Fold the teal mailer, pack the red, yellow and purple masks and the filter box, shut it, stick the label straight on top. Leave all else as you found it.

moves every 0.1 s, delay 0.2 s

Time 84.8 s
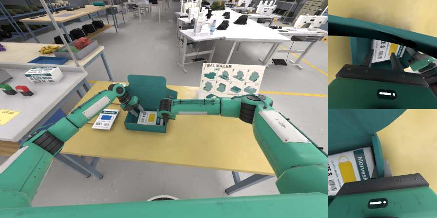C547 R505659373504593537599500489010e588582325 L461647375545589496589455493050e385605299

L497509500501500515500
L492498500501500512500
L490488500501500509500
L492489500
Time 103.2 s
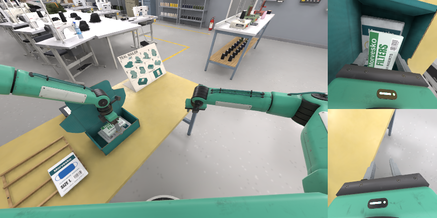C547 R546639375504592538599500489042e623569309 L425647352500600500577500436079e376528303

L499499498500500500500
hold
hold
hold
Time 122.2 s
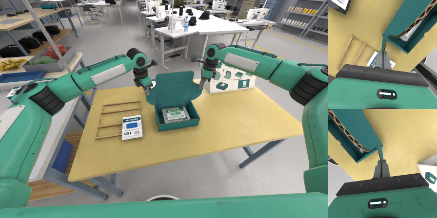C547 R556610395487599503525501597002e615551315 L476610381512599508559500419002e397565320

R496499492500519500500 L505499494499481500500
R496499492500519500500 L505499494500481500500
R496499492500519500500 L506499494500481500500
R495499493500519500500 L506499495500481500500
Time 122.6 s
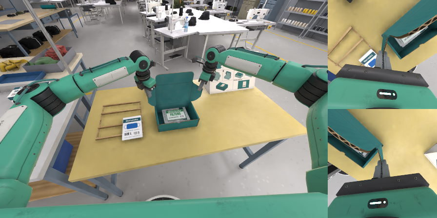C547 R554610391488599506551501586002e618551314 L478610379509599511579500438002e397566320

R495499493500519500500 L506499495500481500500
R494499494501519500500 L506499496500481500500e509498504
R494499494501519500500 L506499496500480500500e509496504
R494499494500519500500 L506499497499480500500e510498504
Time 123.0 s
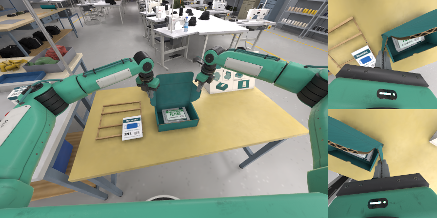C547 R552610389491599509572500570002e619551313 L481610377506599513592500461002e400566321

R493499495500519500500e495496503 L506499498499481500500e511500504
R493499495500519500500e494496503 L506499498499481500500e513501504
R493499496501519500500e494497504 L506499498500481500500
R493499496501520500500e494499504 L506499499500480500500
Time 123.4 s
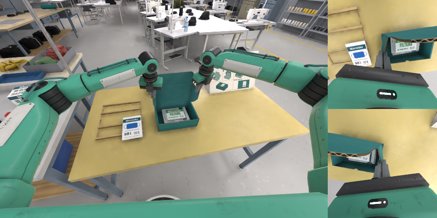C547 R550610387494599512588500548002e618549313 L484610377502599514599500488002e403565323

R493499497501520500500e491499506 L506499500500480500500
R494500497502518501500e494499504 L506499499501481500500
R498503492508512502500 L504502493507488501500
R502506486514505503500 L502506486513495502500
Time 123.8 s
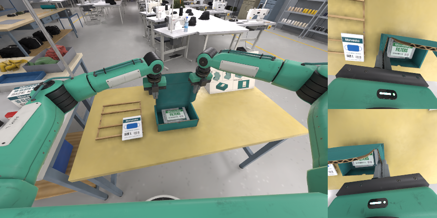C547 R547610386497599513598500522002e616548315 L488610377498599514599500515002e408565324

R504509482517502504500 L502508482517498503500
R505511483518501504500 L502509482517499503500
R505512484518501504500 L501511484518499503500
R504513485518501503500 L500512484518499503500
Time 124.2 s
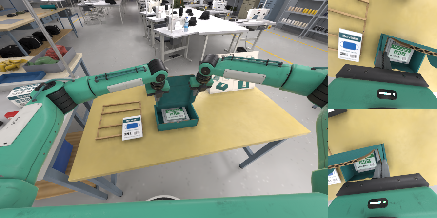C547 R546612381495595530599501513002e623549310 L490613372494595530597499525002e407566324

R504515486518501504500 L500513485518499503500
R504516486518501504500 L500514486518499503500e503507500
R504516487518501504500 L501515487518499503500
R504516488517501504500e511521486 L500515488518499503500
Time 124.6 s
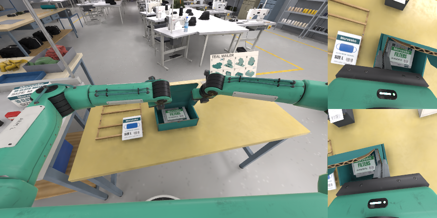C547 R547618375491584554599503513003e633554301 L491618366489584554597497524002e405569323

R503518490517501504500 L500516489518499503500
R503518491517501504500 L499516491518499503500
R503519492517501504500 L500517492518499502500
R503519493517501504500 L500517493518499502500
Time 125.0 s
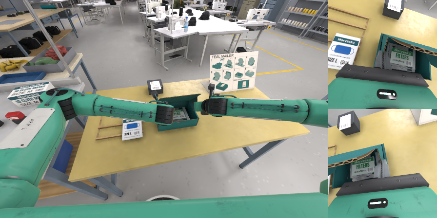C547 R548623371487569571599504514003e638564295 L491624362486569571597496523002e409573324

R502520495518501504500 L499518494519499503500e516515501
R502518496515501503500 L498516495516499502500
R502505498504501501500e499506499 L498504497505500500500
R501491501491501498500e500482507 L497490500492500498500
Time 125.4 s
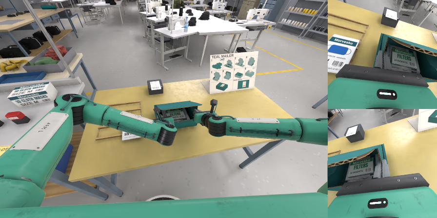C547 R548632368484544588599506515003e640577290 L492632360482545587597495522002e415580324

R501483503483501497500 L496481503484500496500
R500483504482501497500 L496481504484500496500
R501484505484501497500 L497482505486500496500
R501487505487501498520 L498484505488499497520
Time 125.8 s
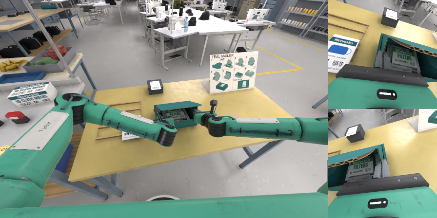C547 R548631368484547587599505515003e639573291 L492632360483548586597495522002e413578324

R501492503492501499500 L498490503493499498500e493491500
L499495500
hold
hold
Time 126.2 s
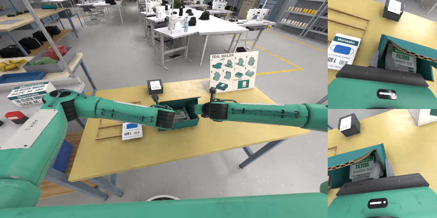C547 R549625370487565574599505514023e639565294 L491625362484565574597496524022e409574323

hold
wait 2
R498498499 L499500499
R497498499 L498500499
hold
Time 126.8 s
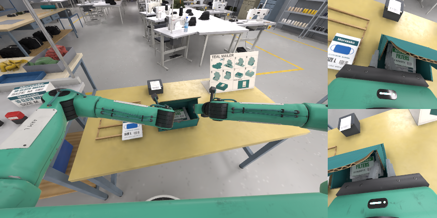C547 R549625370487566574599505513023e638565294 L491625362485565574597495524022e409573324

L498499499
hold
hold
R501489487500500499503 L501489487500500499503
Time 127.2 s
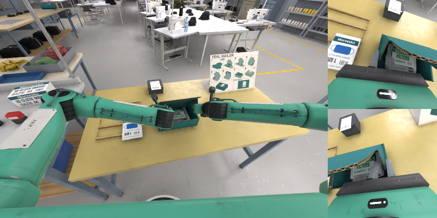C547 R548625370487566574599505513023e638565295 L491625362485565574597495524022e409573323

R502478476500499498508 L499480477499501498497
R498470471501493493500e508481492 L483483477496504489500
R491470473502487487506 L464494485493506480491e427502469
R483472479502482481500 L450506496490507474500e407506450
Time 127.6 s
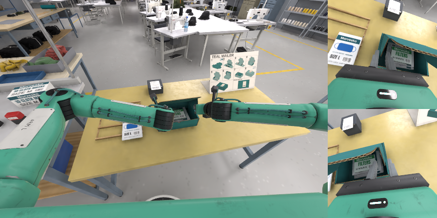C547 R549619364487566574599503515031e640563292 L491620356488567574597493522019e407572323

R480476484502479478505 L450512506489509472497e409505438
R481478487502478477500 L464518524487511474500e434502447
R483479487502479478506 L481520541485513478500
R483479487502479479500 L494521552484514480500
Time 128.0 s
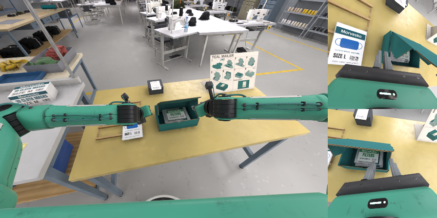C547 R543609356485568572588476540042e640553294 L473623356522575562591461516007e375574306

R484481488502480479504 L498520556485513482493e508513505
R480481488502480479500 L499518557486513482500e522534511
R476482489502480479504 L499518555486513482500e534542517
R472484492503479479500 L509518549487512483500
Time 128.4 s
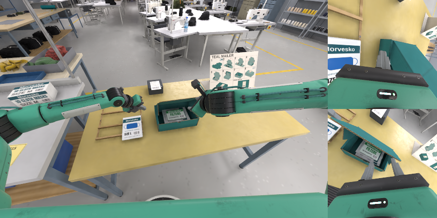C547 R535600351485570570561451562052e634543299 L469632378552577538580441511000e367575300

R469487494503479478503 L522519542488511485500
R467488495502479478500 L537517523492507491500
R466488495502479479500 L545512504
R470492500502483482500e463476515 L542506492
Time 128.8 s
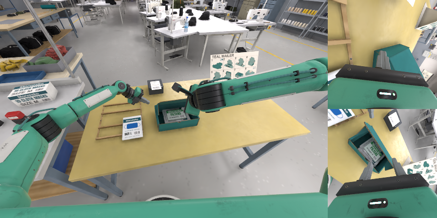C547 R525595349487572568527437572059e622531307 L473639396571569516568427511000e386590308

R477497506502487487500 L533502489501500500500
R486501508501493493500 L519500493
L508500497
hold
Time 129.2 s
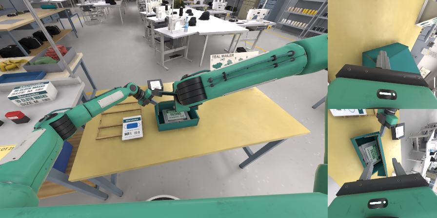C547 R512592350489574566489433573059e607521314 L491642395573567512566426511000e397594313

hold
hold
hold
hold
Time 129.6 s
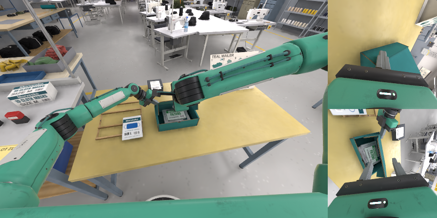C547 R511592351489574566488433573059e605521314 L492642395573567513566426511000e397594313

hold
R501499499
hold
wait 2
R498507505500499500490
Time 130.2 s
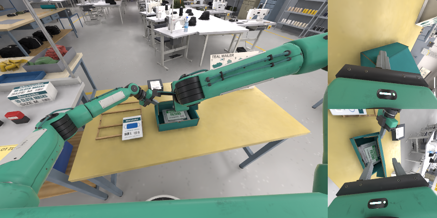C547 R512592351489574566488433573059e605521314 L491643395573567512566426511000e397594313

R497514511500499500482
R497516512
R498512509500500500460
R499506503
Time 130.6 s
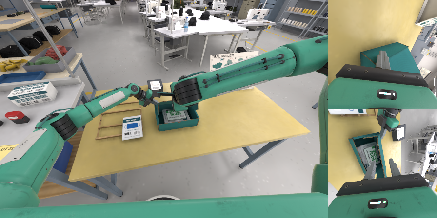C547 R511596354488574566487433573041e605523315 L491643395573567512566426511000e397594313

R500502499502500500500
R501502496508500501500
R501504495514500502500
R501504496518500503500e495514507
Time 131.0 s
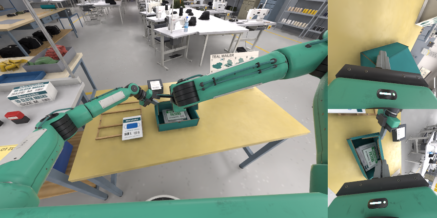C547 R511599356488573567487432572002e604526317 L492643394573567512566426511000e397594313

R500504496519500504500
R500505497519500504500
R500505497520500504500
R500505498520500503500
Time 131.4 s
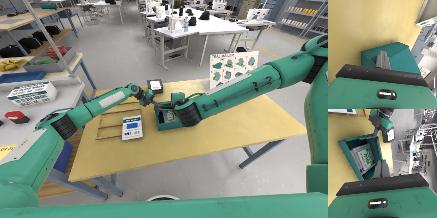C547 R511601354485553583491415553003e602531319 L491643395573567513566426511000e397594313

R500505499520500503500e485525510
R500506500520500504500
R500506500520500504500e490533508
R499507501520500504500e494540506
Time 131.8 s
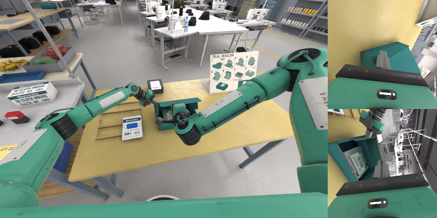C547 R511604353483528594495404528004e598541323 L491643395573567513566426511000e397594313

R500506502519501503500e497542503 Le503499501
R500504501512501502500e500530500
Re500511500
hold
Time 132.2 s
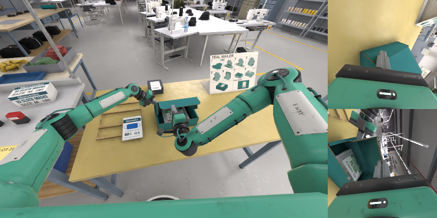C547 R511607354482503598500400502003e596557326 L491643395573567513566426511000e397594313

R500499500
hold
R500500500502500500509
R501502499e503507499
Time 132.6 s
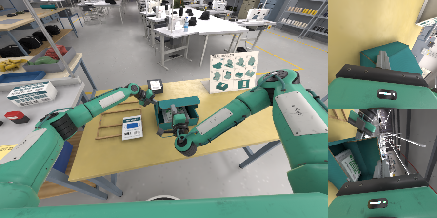C547 R511607354482501598500400501003e596558326 L491642395573567512566426511000e397594313

R501506499e505512498
R500508499500500500509e506516497
R500509499e505516497
R500508499e506514497
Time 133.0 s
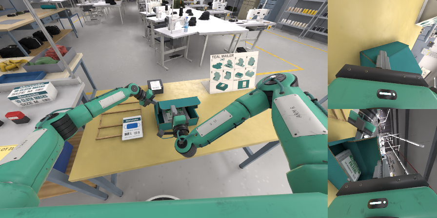C547 R511608354482499598500400499004e597561326 L491643395573567513566426511000e397594313

R500508499e507515496
R500508499e505515496
R501509498e504515496
R501509499e505516495
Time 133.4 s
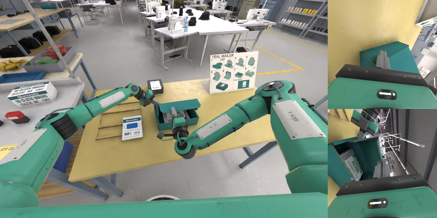C547 R511611353482499598500400499004e599568324 L491643395573567513566426511000e397594313

R500510500e506516495
R500511501e506515495
R500510499e504515495
R500509499e504514495
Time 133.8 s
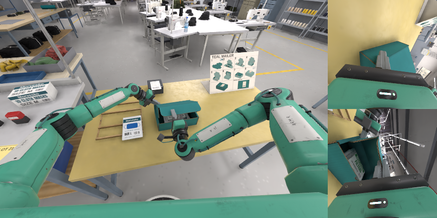C547 R511614353482499598500400499004e601574322 L491643395573567513566426511000e397594313

R500510499e504516494
R500511500e505515494
R500511500e504514494
R500511500
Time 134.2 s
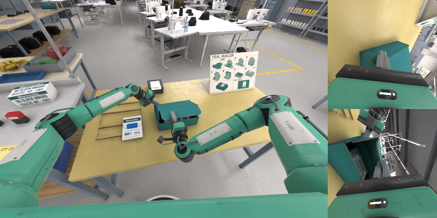C547 R511619353482499598500400499004e602580320 L491643395573567513566426511000e397594313

R500511500
R500508500
hold
L500499498
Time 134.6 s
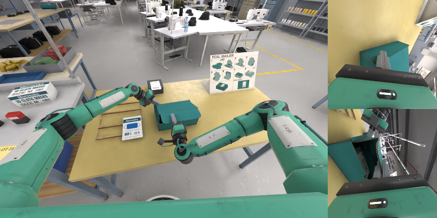C547 R511623353482499598500400499004e603585318 L491643395573567513566426511000e397594313

hold
R500500500499500500511
R500502499
R501504496
R502503487e504512494
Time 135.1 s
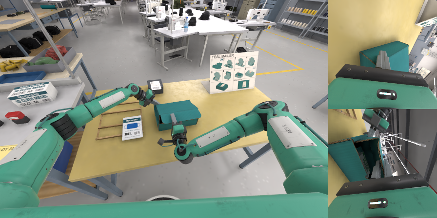C547 R511624353482500598500400500015e603585318 L491643395573567513566426511000e397594313

R504501478e508519489
R505499473e509519488
R505499474e507517489
R503500483e504511493
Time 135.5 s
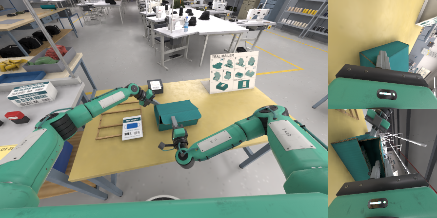C547 R512625347482500598500400500015e605589316 L491643394573567512566426511000e397594313

Re502504497
hold
hold
R499499501500499500500
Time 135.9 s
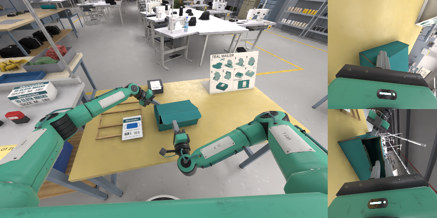C547 R513625342482500598500400500015e607594313 L491643395573567512566426511000e397594313

R499499503500497500486
R500497502500497500500
R500495500
R500496499
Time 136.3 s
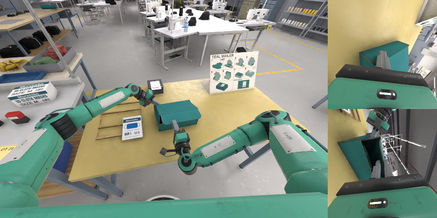C547 R513625343480500598500400500003e607593313 L491643395573567513566426511000e397594313

R499496500
R499491502
R498485505
R498480509
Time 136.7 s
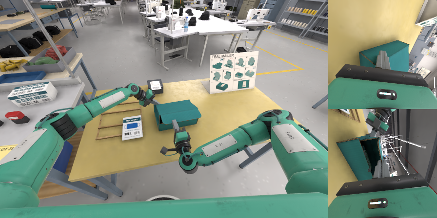C547 R513624343479500598500400500002e608592313 L491643395573567512566426511000e397594313

R497477512e501483506
R496476515
R496476517
R496479518
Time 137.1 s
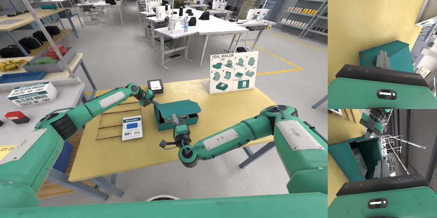C547 R512615347479501598500400501002e609587314 L491643395573567513566426511000e397594313

R496481517
R497488511
hold
hold
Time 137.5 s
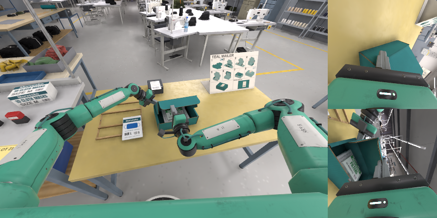C547 R510608354479501598500400501002e609581316 L491643395573567513566426511000e397594313

hold
R500501500502500500508
R500503500
R500507499e499501501
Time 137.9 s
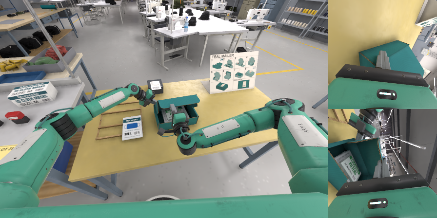C547 R510607355479501598500400501003e609581316 L491643395573567513566426511000e397594313

R500510498
R500511498
R500510499
R500510500
